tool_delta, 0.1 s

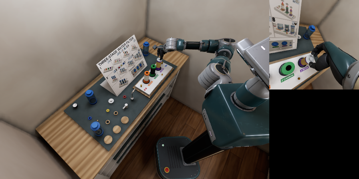R 202 775 848, -3 100 0, -12 0 99, 28, tips 15 25 125, 24 68 126, 6 68 125, -10 39 64, -21 39 59. Base. Camera 954, 0 82 57, 100 0 0

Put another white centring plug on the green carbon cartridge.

R518489470500500498499t500500500i500501500m500500500r500500501l500500501 B500500500
